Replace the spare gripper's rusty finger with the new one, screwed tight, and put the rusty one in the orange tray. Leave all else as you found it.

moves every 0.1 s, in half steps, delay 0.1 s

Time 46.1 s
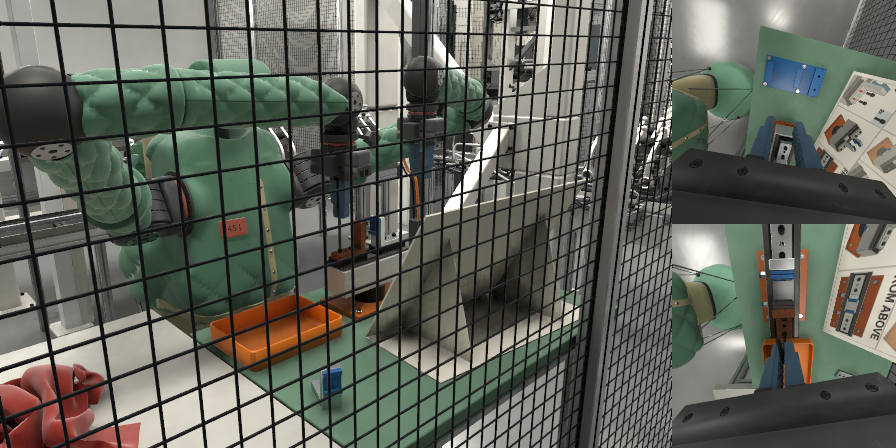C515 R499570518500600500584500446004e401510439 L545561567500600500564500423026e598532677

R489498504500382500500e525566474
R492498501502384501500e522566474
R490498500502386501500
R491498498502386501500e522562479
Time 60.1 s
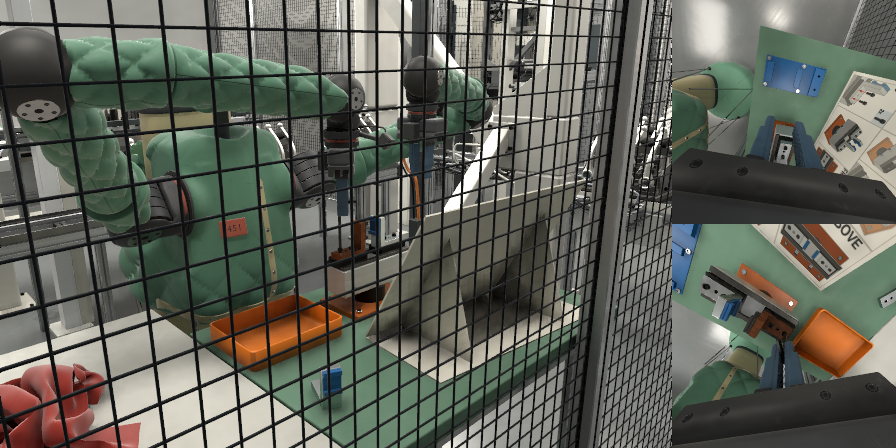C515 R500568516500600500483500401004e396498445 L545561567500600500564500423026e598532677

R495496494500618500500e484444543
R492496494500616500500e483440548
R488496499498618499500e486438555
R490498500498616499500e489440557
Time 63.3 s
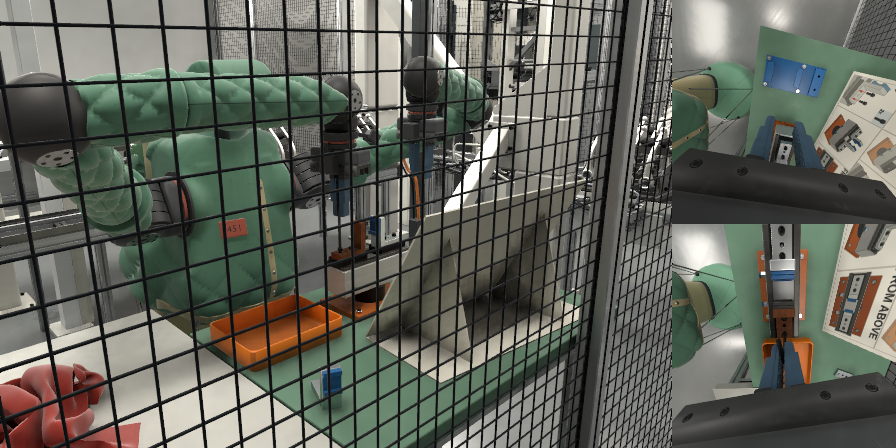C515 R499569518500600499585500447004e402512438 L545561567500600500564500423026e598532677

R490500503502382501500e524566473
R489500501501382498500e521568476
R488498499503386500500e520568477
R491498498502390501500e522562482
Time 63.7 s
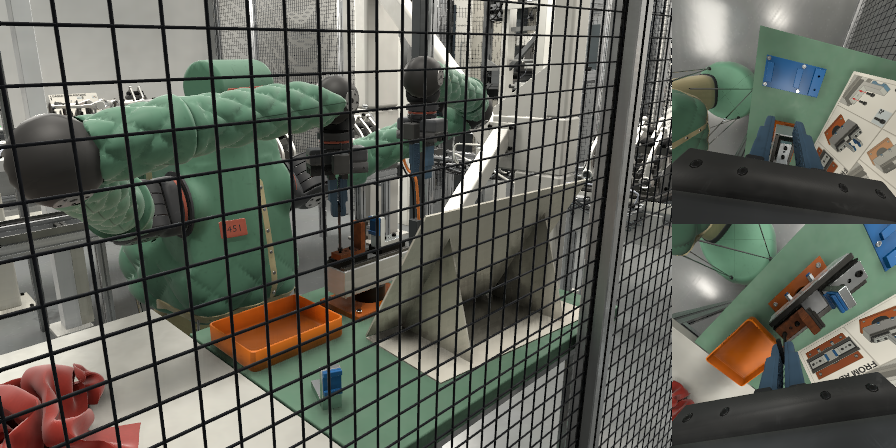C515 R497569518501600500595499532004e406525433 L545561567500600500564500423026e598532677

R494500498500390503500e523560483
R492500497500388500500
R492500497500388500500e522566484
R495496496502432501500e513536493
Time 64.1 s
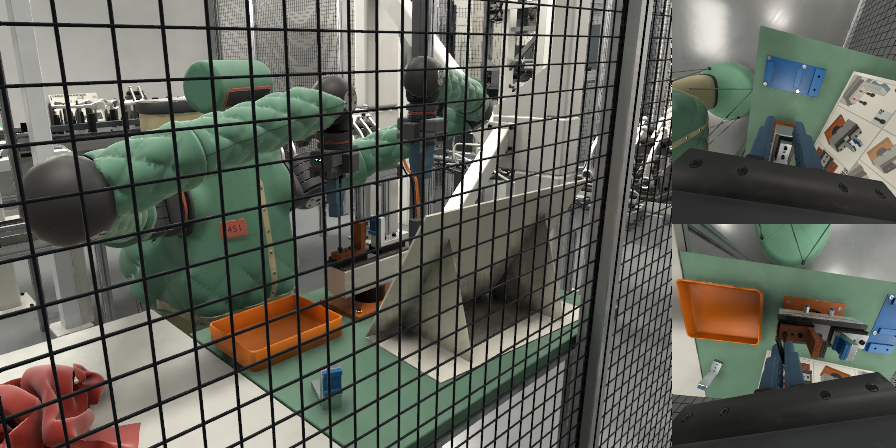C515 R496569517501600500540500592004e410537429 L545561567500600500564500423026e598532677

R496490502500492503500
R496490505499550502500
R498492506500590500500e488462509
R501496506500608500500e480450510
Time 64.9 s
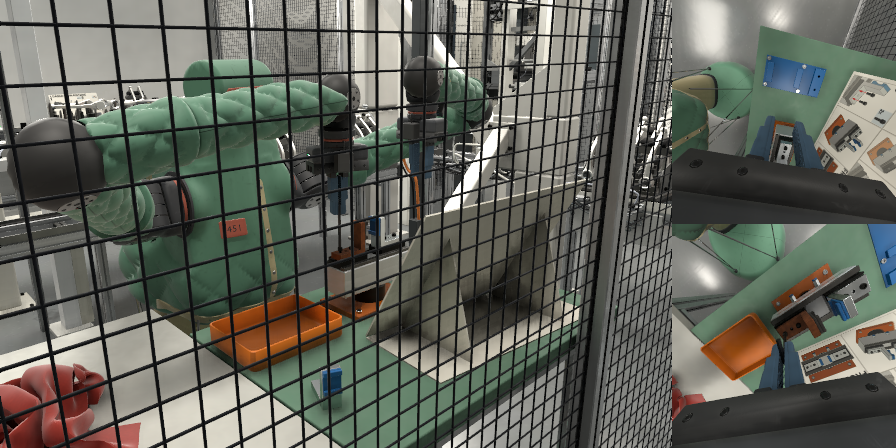C515 R498568518499600500597501525004e407526433 L545561567500600500564500423026e598532677

R503498500498618499500
R504496498500618500500e487448523
R504496498500618500500
R504496495500616500500e483448525
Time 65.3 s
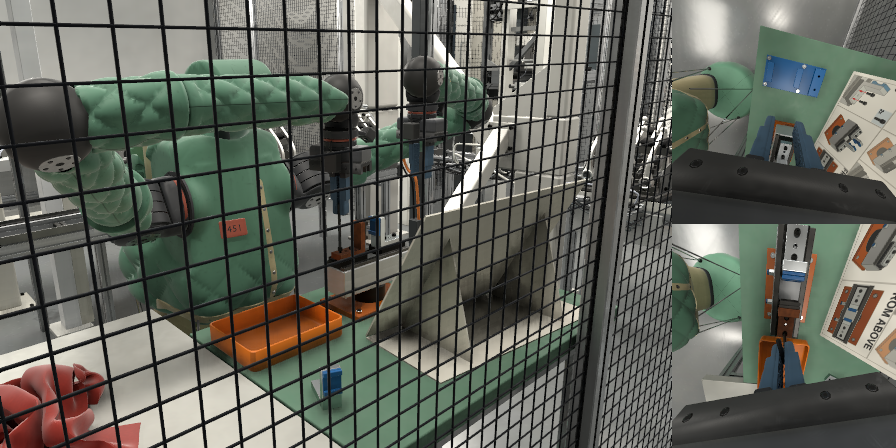C515 R499568518500600500581501441004e402514437 L545561567500600500564500423026e598532677

R501498496498618499500
R499496494498618499500e481446531
R499496492500616500500
R496496492500618500500e482444537
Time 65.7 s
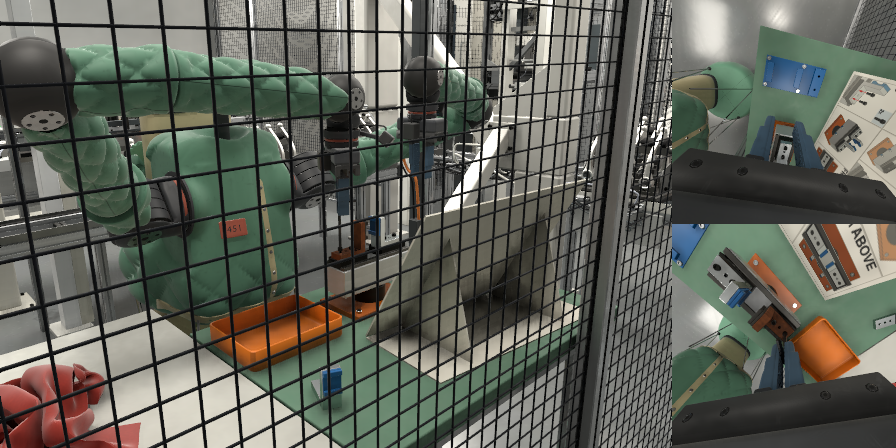C515 R500568517500600500505500400004e398501444 L545561567500600500564500423026e598532677

R494498495498618499500e483440542
R492496497498616499500e484442543
R494496495500616500500e486442547
R492496497500618500500e488440551
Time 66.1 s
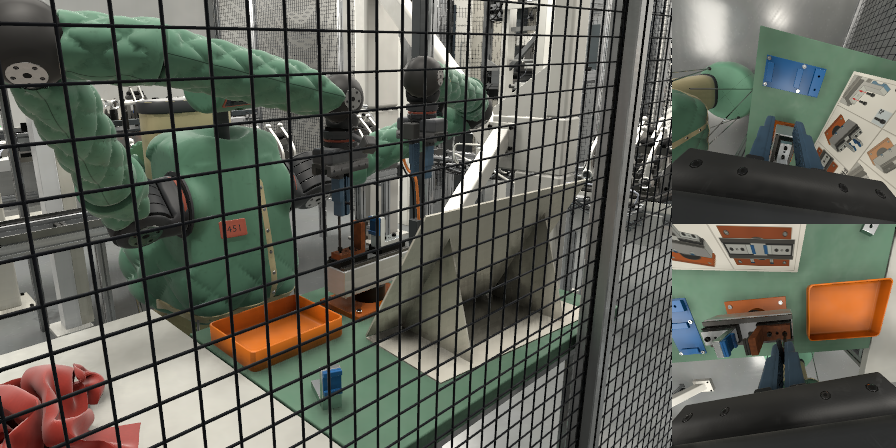C515 R499568515500600500425500434004e392488453 L545561567500600500564500423026e598532677

R491498498500616500500e490442555
R490498500500618500500e491438564
R490498500500616500500e493436571
R492496501499604502500e497442569
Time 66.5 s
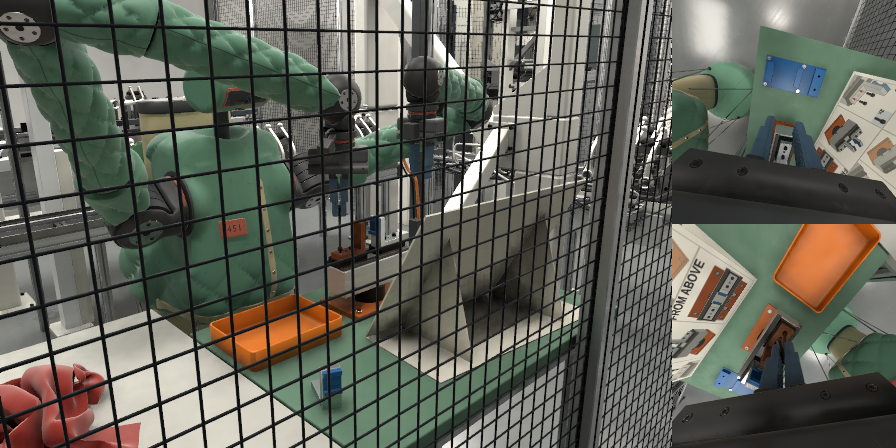C515 R498568515500600501401500516004e388474466 L545561567500600500564500423026e598532677

R493496502499582502500
R493496502498560499500
R495498504498540499500
R496502502500522500500
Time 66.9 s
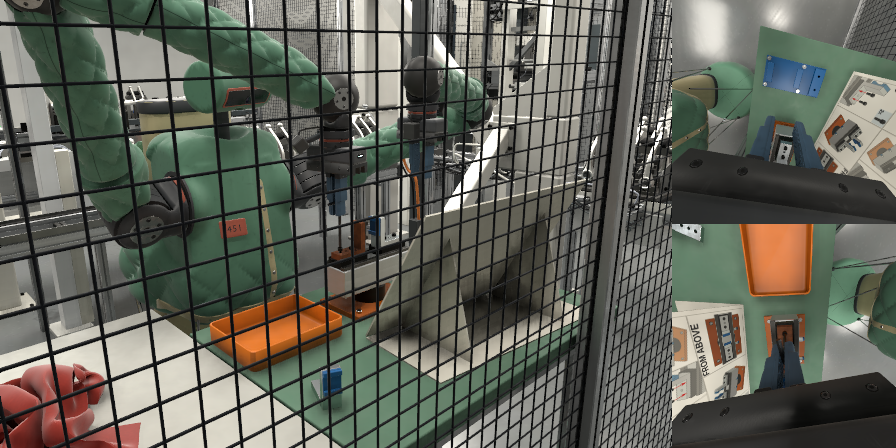C515 R497568515500600500425500566004e386463480 L545561567500600500564500423026e598532677

R497508500500510500500
R497508500
hold
hold
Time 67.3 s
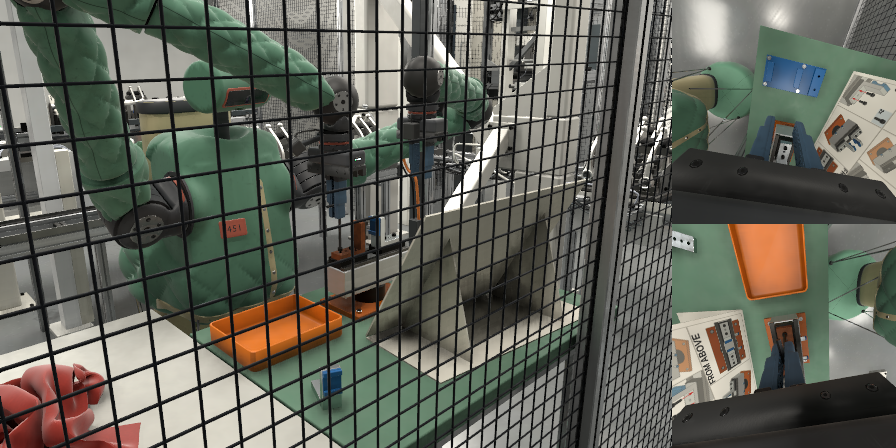C515 R497569515500600500430500572004e386462482 L545561567500600500564500423026e598532677

R500500497502452501500
R502498497502404501500
R502498494503386500500
R501498498501382498500e518574415
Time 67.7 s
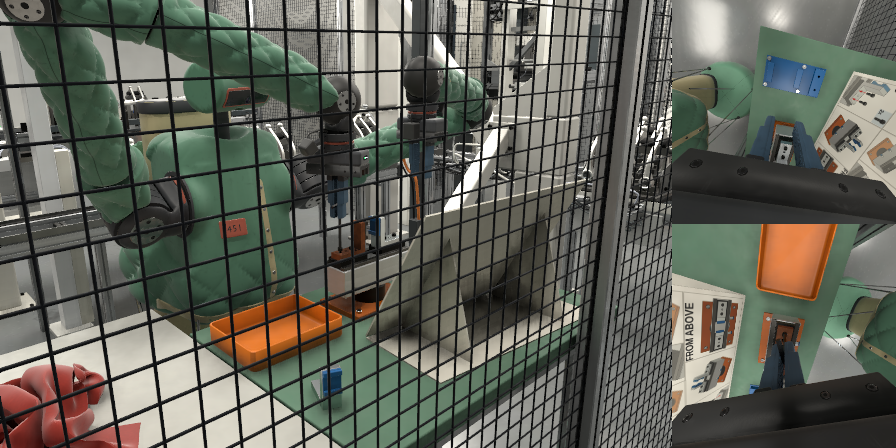C515 R498569515499600500406499534004e388468474 L545561567500600500564500423026e598532677

R503498500501382498500
R503498502500382500500e529568434
R502498504500384500500
R501498506501386498500e528566444
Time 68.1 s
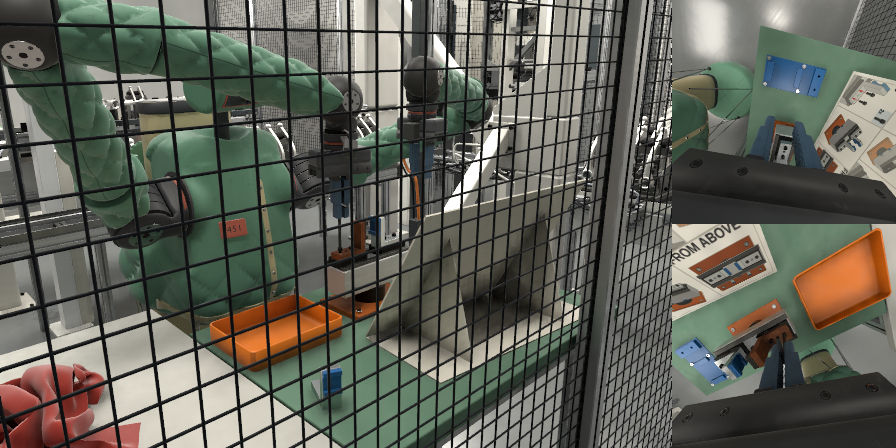C515 R499569515500600500414500449004e390482458 L545561567500600500564500423026e598532677

R499498504503386500500
R499500507502386501500e531566453
R498500506502386501500
R495498509500386500500e532564462
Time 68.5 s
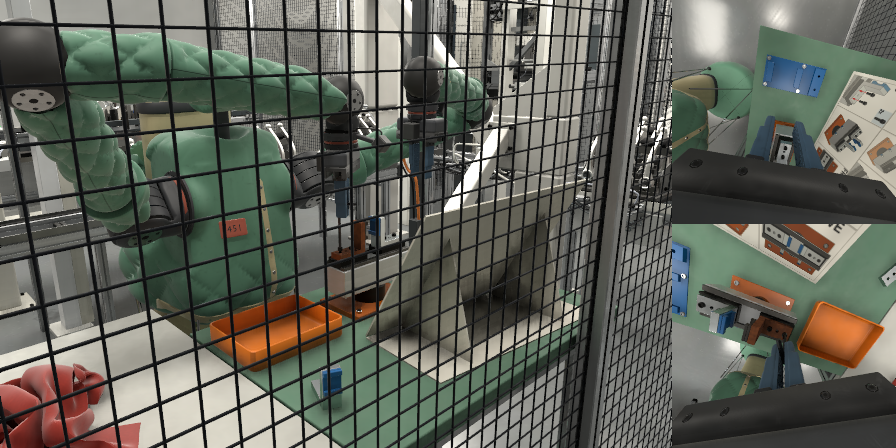C515 R500569516500600500483500401004e395495447 L545561567500600500564500423026e598532677

R494498508500386500500e530560465
R492498507500384500500e529560469
R494500505502386501500e529564469
R492498504500394500500e528560474
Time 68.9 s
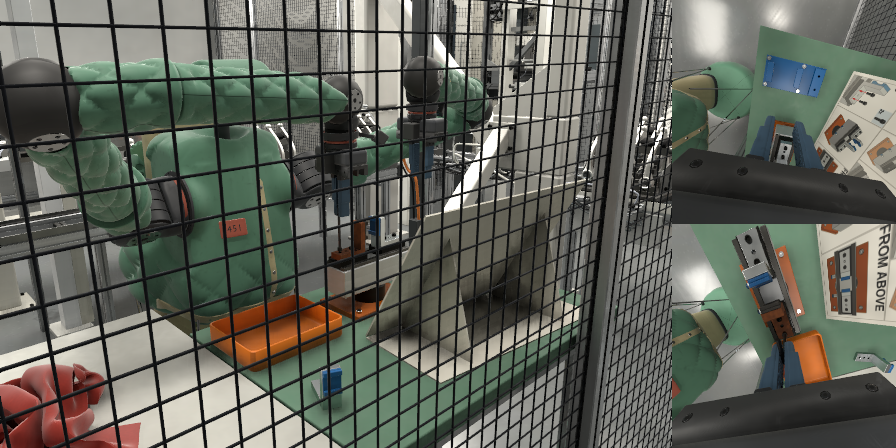C515 R499569517500600500564500423004e400508440 L545561567500600500564500423026e598532677

R495492504500444500500e518532486
R496488502500494500500e507504501
hold
R497494500500504500500
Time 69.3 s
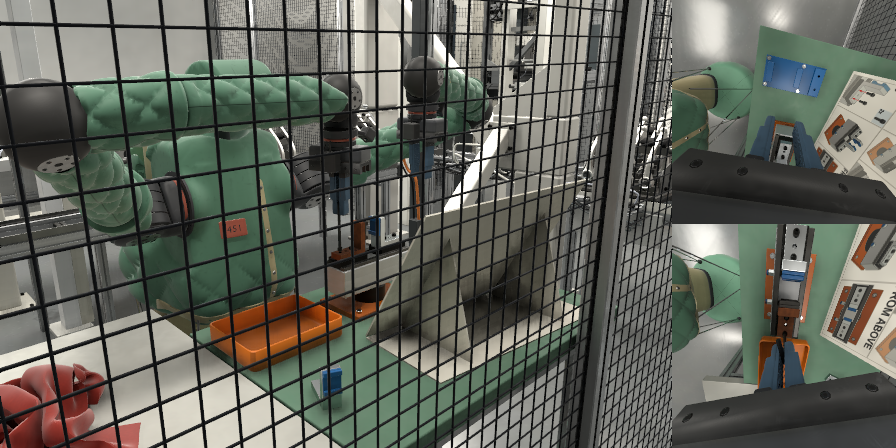C515 R499568518500600500585500448004e402514437 L545561567500600500564500423026e598532677

R498498499500502500500
R498498499
R497496500
R496486502
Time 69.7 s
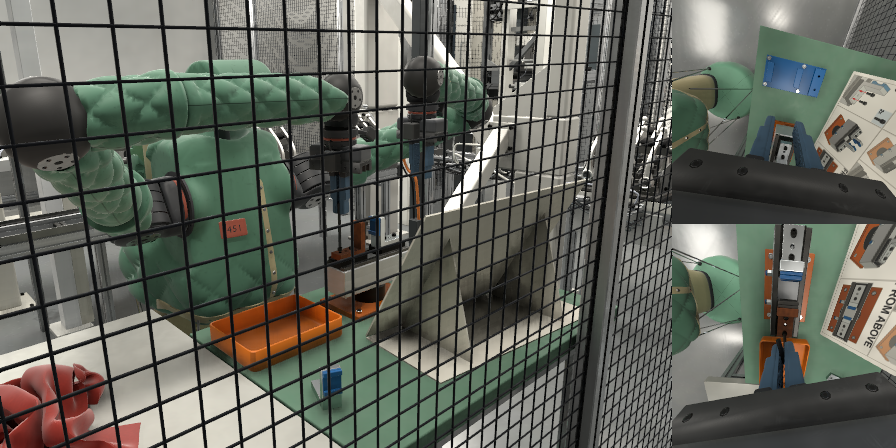C515 R499568518500600500585500447004e402513437 L545561567500600500564500423026e598532677

R499476502500506500500
R502478501500534500500
R505484504500562500500e498466519
R508490503500584500500e495452526
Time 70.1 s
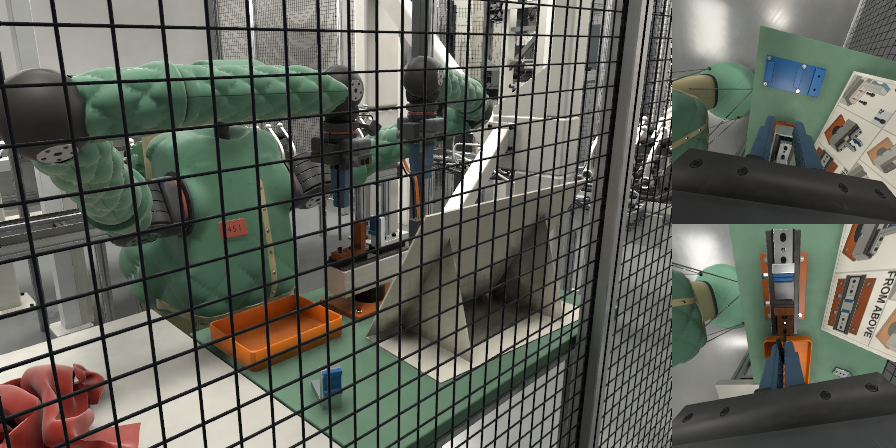C515 R499564518500600500574501433004e402511439 L545561567500600500564500423026e598532677

R506494505498594499500e496452528
R506496505498600499500e497452530
R508498503500600500500e497450533
R509498505500598500500e500450536
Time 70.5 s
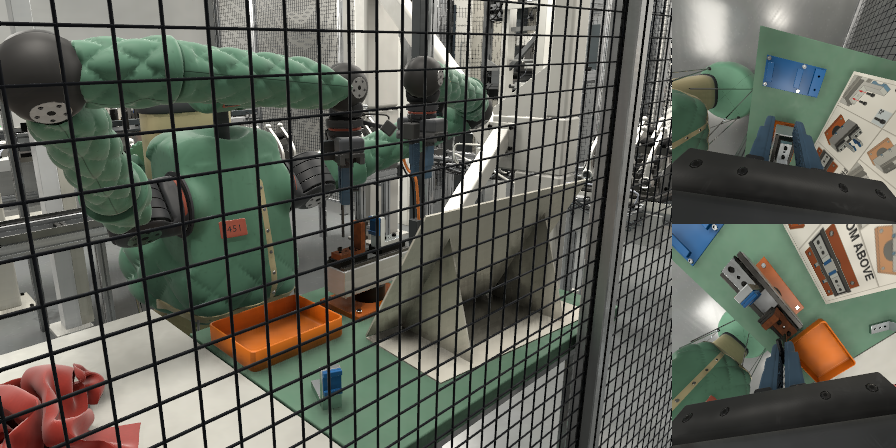C515 R502564519500600500513500401004e399499445 L545561567500600500564500423026e598532677

R508496503500600500500e501448538
R508496503498598499500e499450540
R506496505498586499500e502454540
R505498504500564500500e505468529
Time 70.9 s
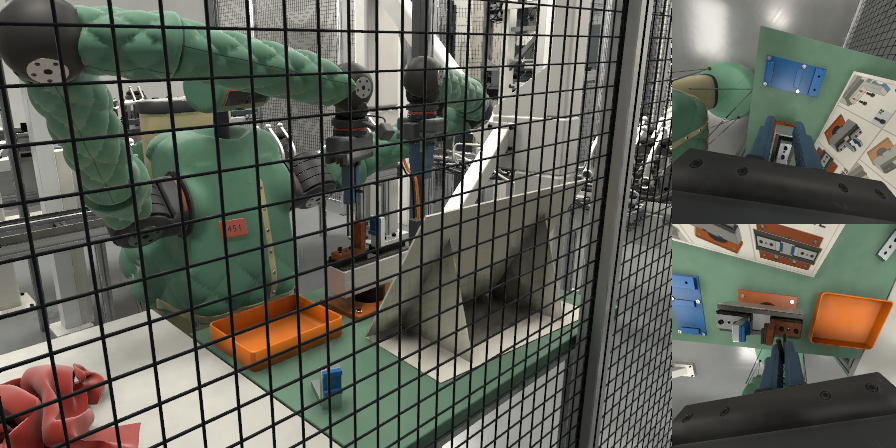C515 R504564520500600500443500418004e398487454 L545561567500600500564500423026e598532677

R502498501500538500500
R498498499500518500500
R497498500500508500500
R497498500500504500500
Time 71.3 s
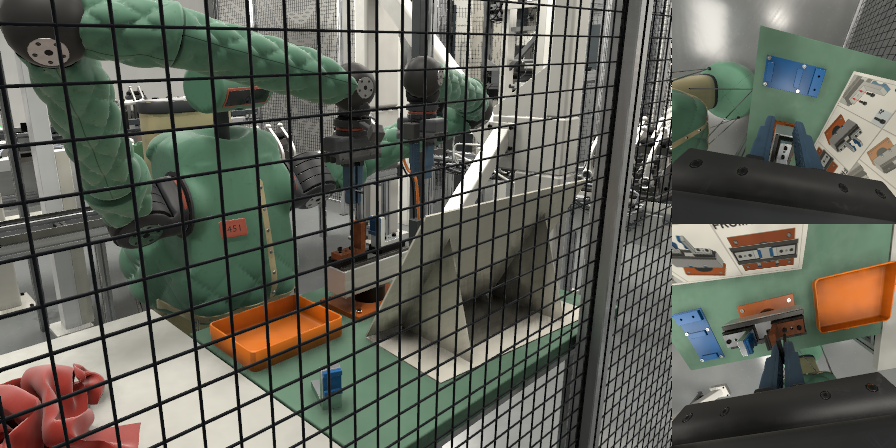C515 R505564520500600500424500435004e397482459 L545561567500600500564500423026e598532677

hold
hold
R496506502
R496516502
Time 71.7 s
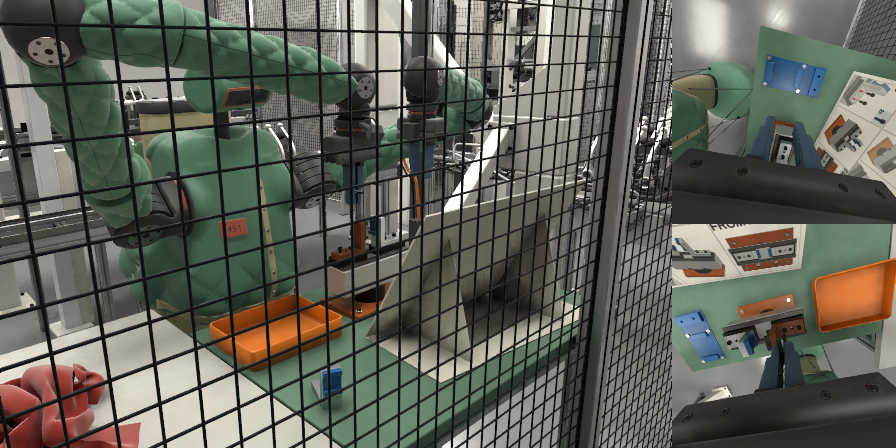C515 R505564520500600500423500436004e397481460 L545561567500600500564500423026e598532677

R496522499501498498500
R497524498
R497520500
R497512500
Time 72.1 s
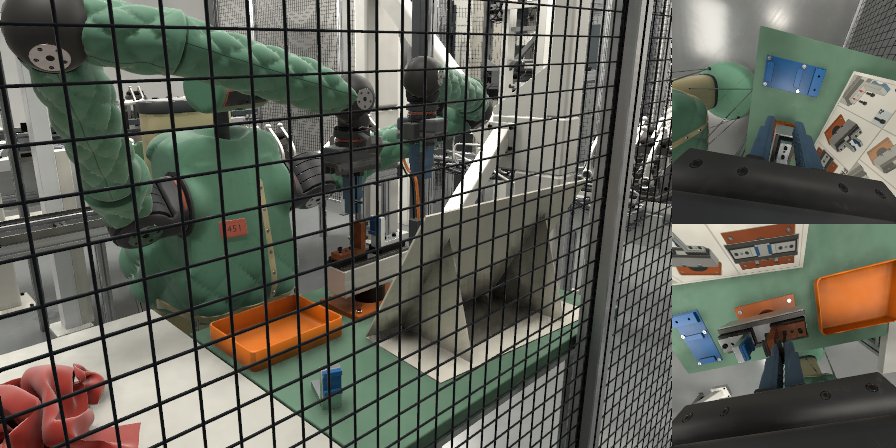C515 R505569520500600501424500435004e398483458 L545561567500600500564500423026e598532677

R497504500
hold
hold
R499498504498454499500e517526481
R499498507498408499500
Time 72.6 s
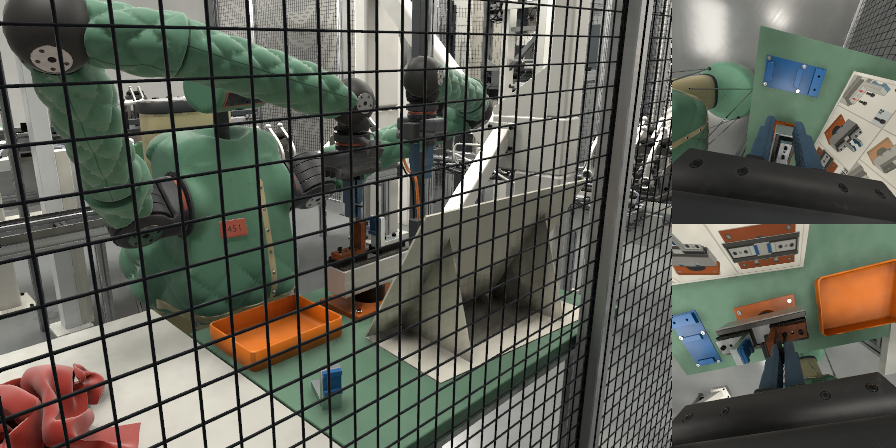C515 R505570520500600501424500435004e399484458 L545561567500600500564500423026e598532677

R501498506500390500500e532564452
R499498507502390501500
R497498508501390498500e529564459
R497498508501388498500e527564462
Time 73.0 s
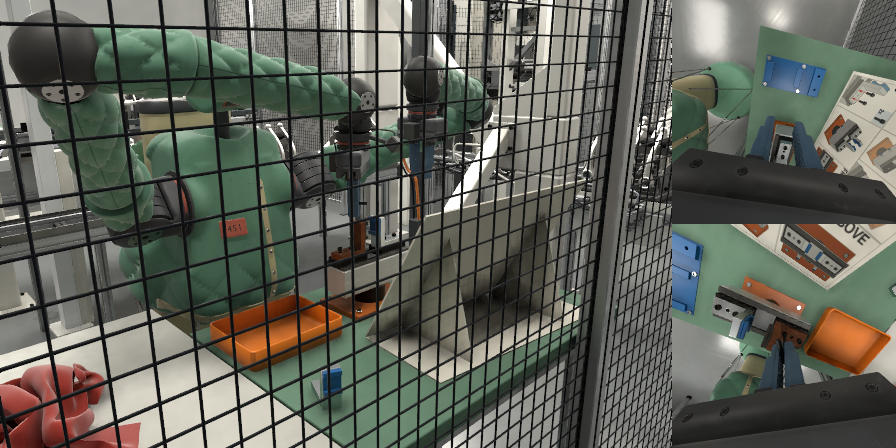C515 R505570521500600500488500401004e404495449 L545561567500600500564500423026e598532677

R495498509500388500500e528566464
R494496508500388500500e530566465
R492496507501388498500e526568467
R492498504503390500500e523566470
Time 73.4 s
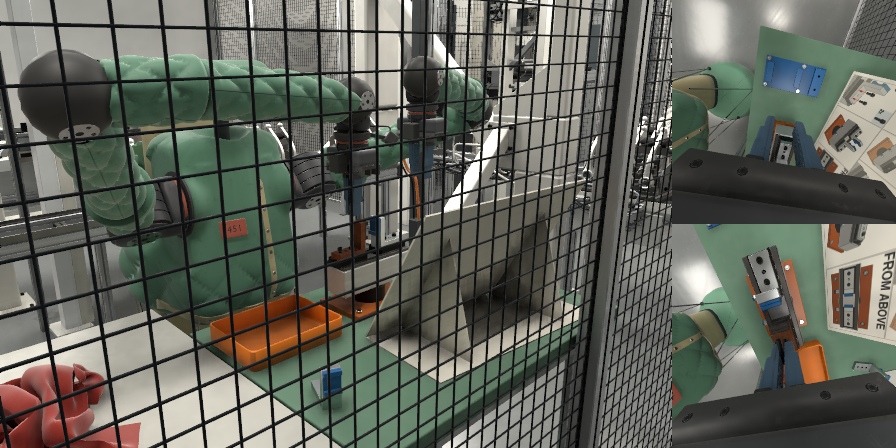C515 R505570523500600499566499425004e409507442 L545561567500600500564500423026e598532677

R492498504502390501500e524564473
R490498503500390500500e524564476
R490498503500390500500e522566474
R490498500502388501500e521566476
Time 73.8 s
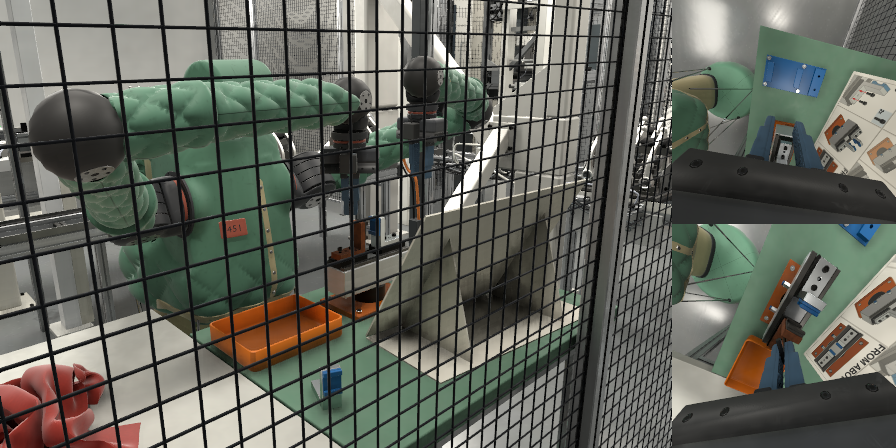C515 R504570523501600499600499499004e413519437 L545561567500600500564500423026e598532677

R491498498502388501500e520566477
R491500498502390501500e520566480
R491500498500390500500e521566483
R492500497500388500500e519566485
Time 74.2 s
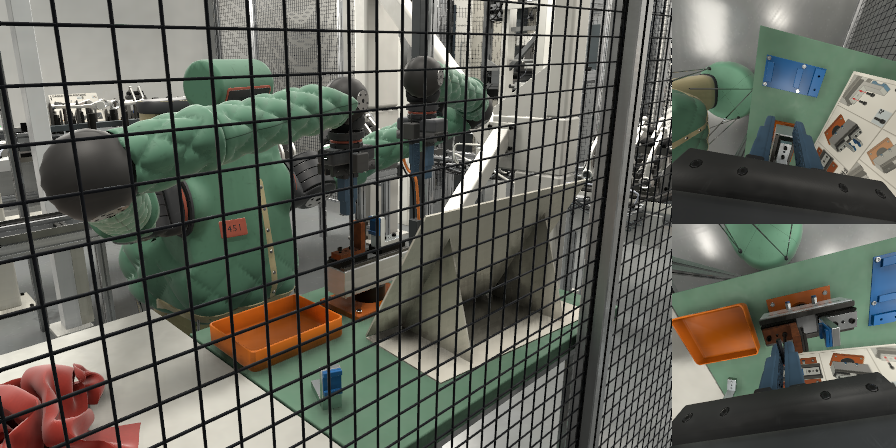C515 R502570523501600499568500573004e416531433 L545561567500600500564500423026e598532677

R495498494502390501500e520564487
R496498495502398501500e519558489
R496494499500452500500e501506498
R496490505500514500500e482456507
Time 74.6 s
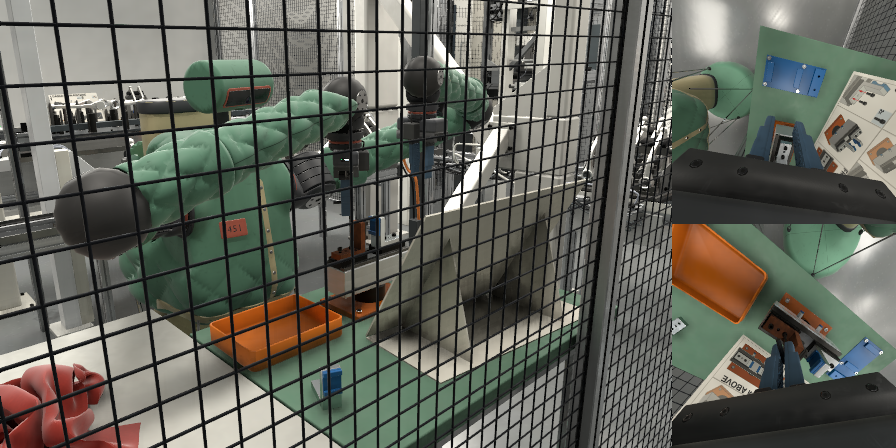C515 R502570521501600500493500600004e420543430 L545561567500600500564500423026e598532677

R497486508500564500500e476436512
R499488507500596500500e480442513
R499488504501610498500e481446515
R502490504501612498500e482448517
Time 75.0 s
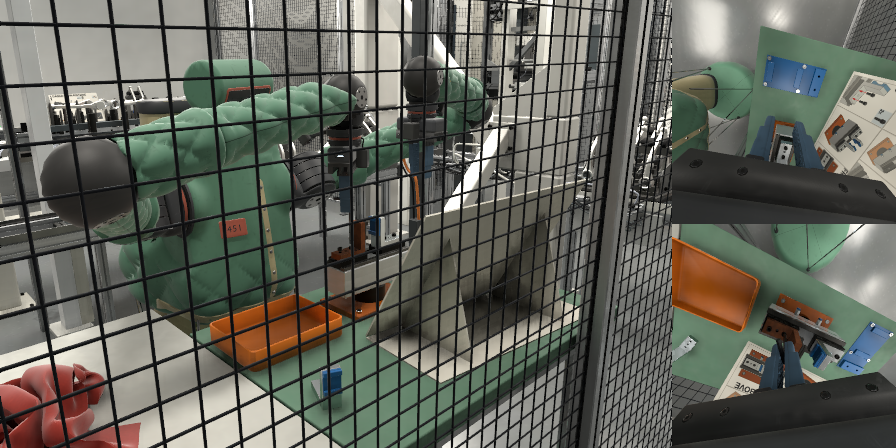C515 R502568523500600500531500595004e416530433 L545561567500600500564500423026e598532677

R502488504501614498500e484444521
R502488504501614498500e486444522
R502488504501608498500e491458518
R505490504500602500500e497472513
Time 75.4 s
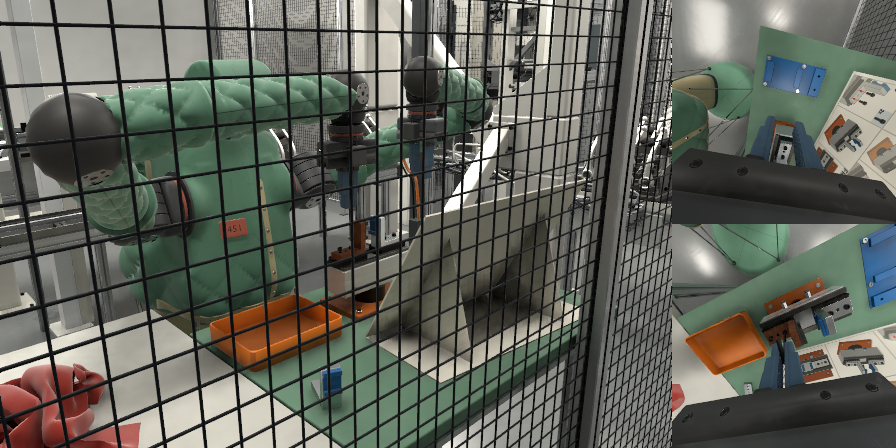C515 R503566523501600500592500540004e411517437 L545561567500600500564500423026e598532677

R506490499502598501500e495468516
R504490498501604498500e486454522
R502488497501614498500e481444528
R502488497500616500500e483442532
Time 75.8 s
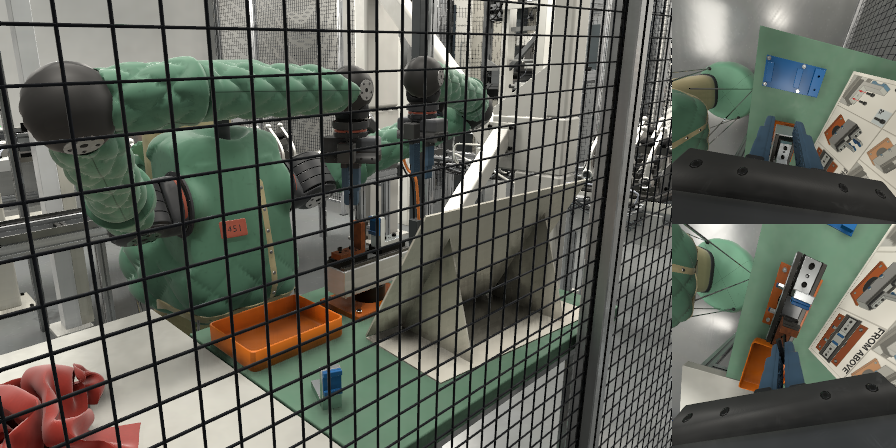C515 R504565523500600500593500463004e408507442 L545561567500600500564500423026e598532677

R502488494500616500500e482442537
R501492493500614500500e481444538
R499496492500616500500e482444539
R498498493500618500500
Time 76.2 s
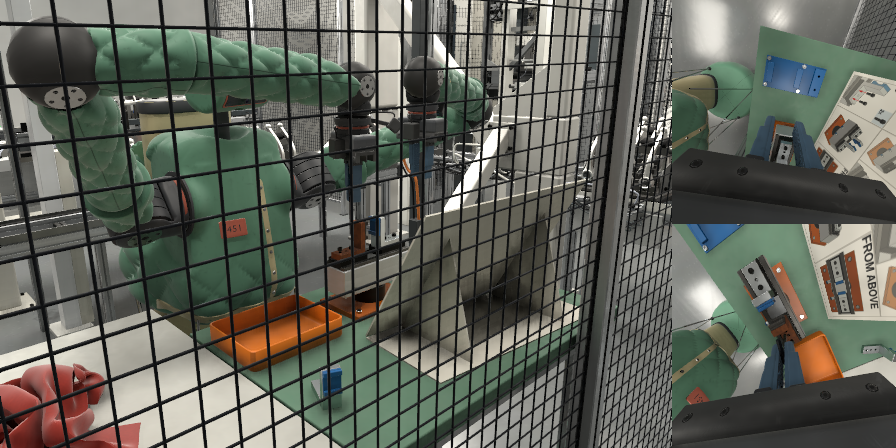C515 R505563522500600500531500405004e403493450 L545561567500600500564500423026e598532677

R494496495498618499500e482440549
R494496495498616499500e480438555
R494496495500618500500e482436559
R491498495500616500500e485440562
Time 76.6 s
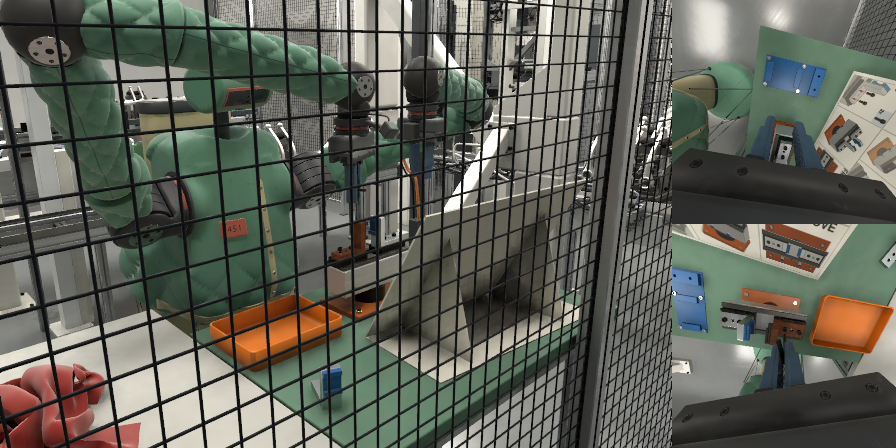C515 R505563521500600500445500416004e397480461 L545561567500600500564500423026e598532677

R491498495500616500500e486438570
R490498497500616500500e490438578
R491496498500608500500e495452562
R492496501500586500500e503490512
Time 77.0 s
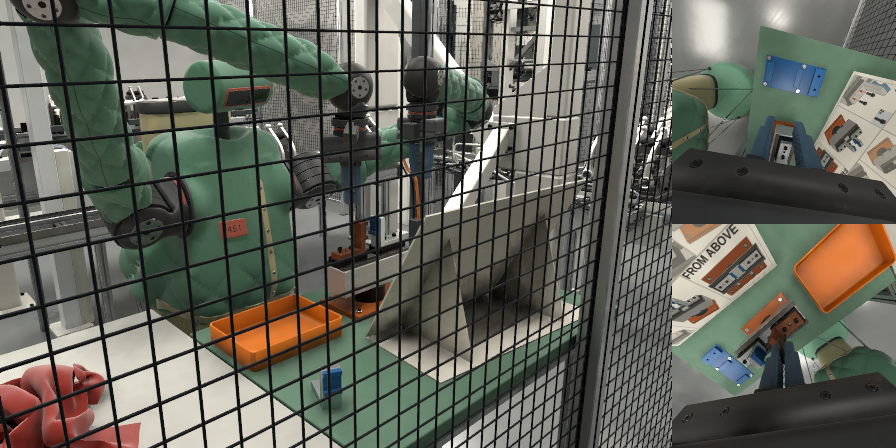C515 R504563520500600501401500489004e392465477 L545561567500600500564500423026e598532677

R493496499500566500500e508520473
R494498498500544500500e512524469
R497498500500528500500
R498498503500512500500
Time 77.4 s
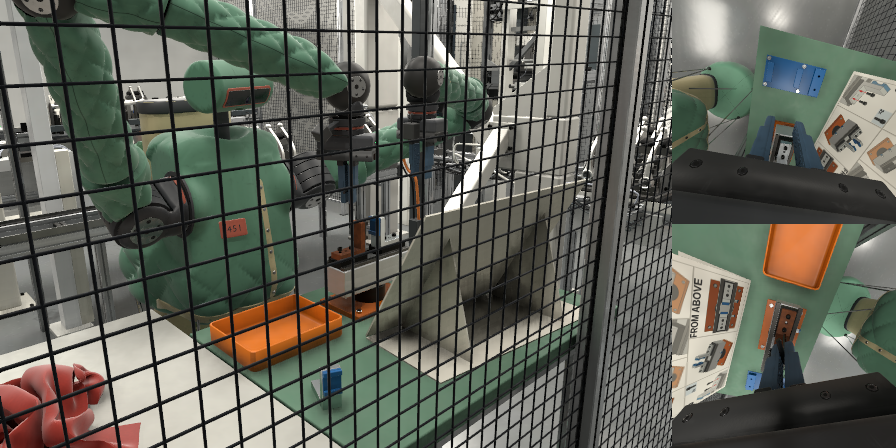C515 R503563520500600500408500540004e391466477 L545561566500600500564500423026e599532676

hold
hold
hold
hold
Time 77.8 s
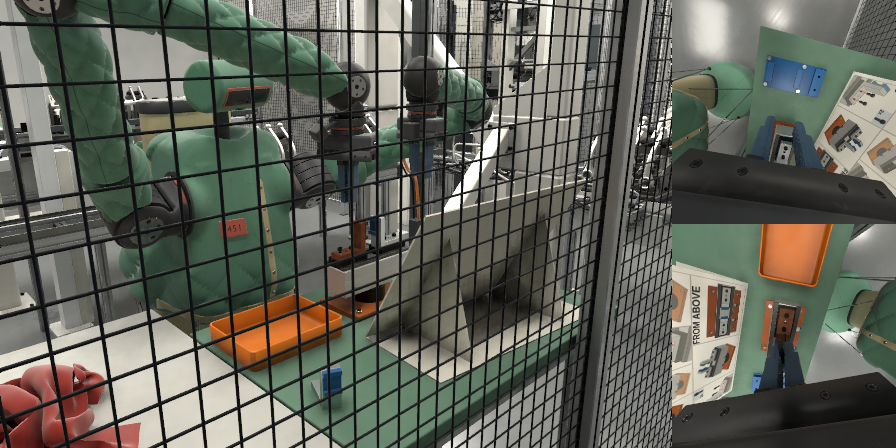C515 R503563520500600500411500545004e391465478 L545561567500600500564500423026e598532677

hold
hold
R497498500
hold
hold
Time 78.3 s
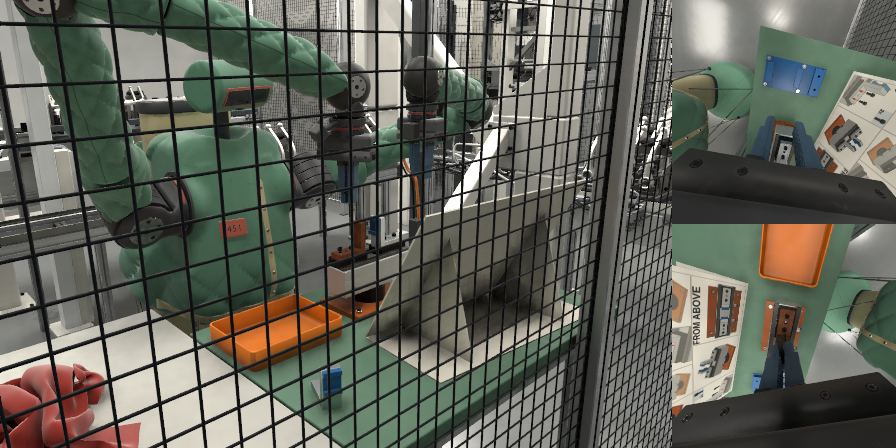C515 R503563520500600500411500545004e391465478 L545561567500600500564500423026e598532677

R496506499
R496518499
R498524499
R500522500
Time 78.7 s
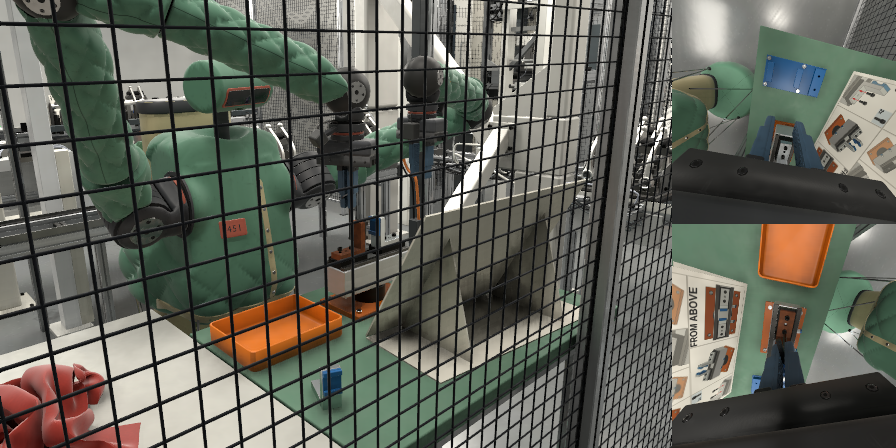C515 R503566519500600500411500545004e392466477 L545561567500600500564500423026e598532677

R497520500
R496514502
hold
hold
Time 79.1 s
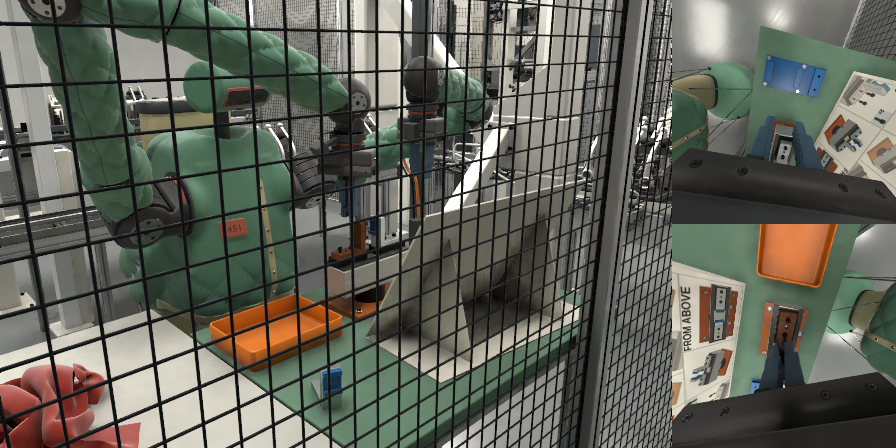C515 R503570520500600500411500545004e394466476 L545561567500600500564500423026e598532677

hold
R500498500500452500500
R503496500500402500500
R504496498503384500500e525576416
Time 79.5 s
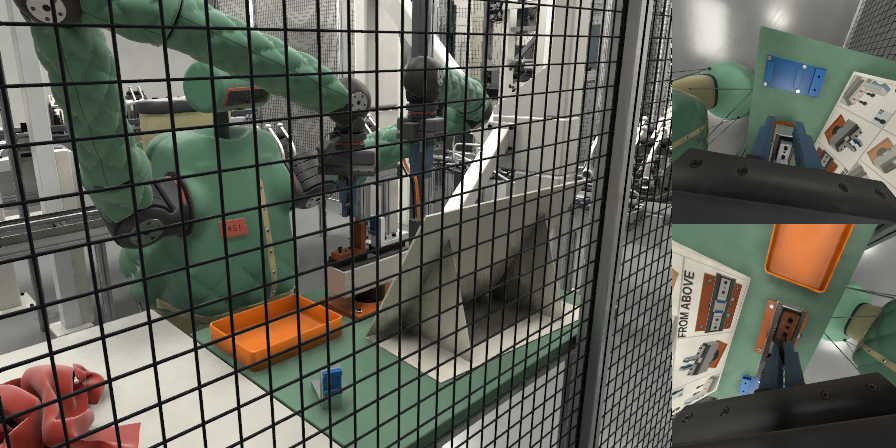C515 R503570520500600499403500522004e395468474 L545561567500600500564500423026e598532677

R506498499503380500500
R502498504500382497500
R502498507498380499500e532570442
R502498507500382500500
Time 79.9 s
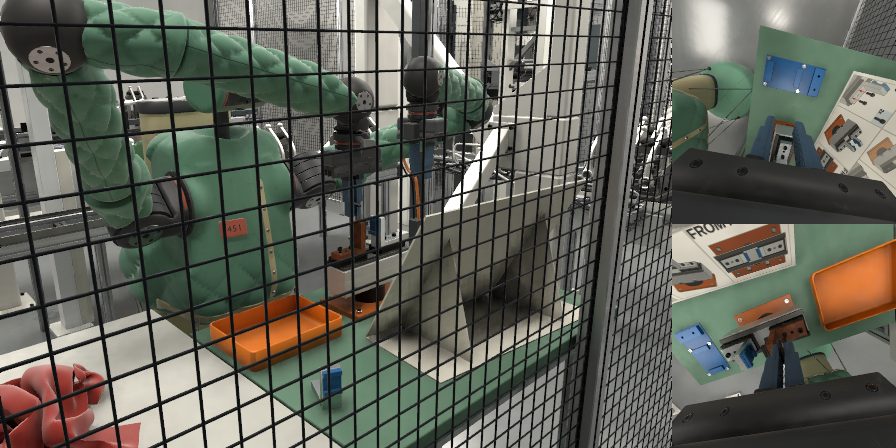C515 R505570520501600500422501437004e399484457 L545561567500600500564500423026e598532677

R501498508500384500500e534568453
R498498509500382500500
R495500509500382500500e532568459
R497500508502382501500e532568462
